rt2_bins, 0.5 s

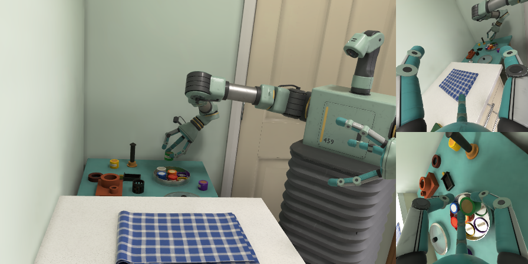R 248 -644 899, 64 -33 -69, -62 31 -72, 38, tips 0 -25 145, 25 12 146, -25 13 146. L 476 116 1184, 5 -100 -8, -100 -4 -3, 142, tips 0 82 147, 71 -41 147, -71 -41 147. Base. Camera 1366 373 1455, -75 -59 -29, -63 77 9

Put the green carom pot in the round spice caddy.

0 129 139 115 129 128 160 214 128 128 128 128 128 128 128 128 128 128 128 128 128 128 128 0 128 128 128 128 128 128 128 128 128 128 128 128
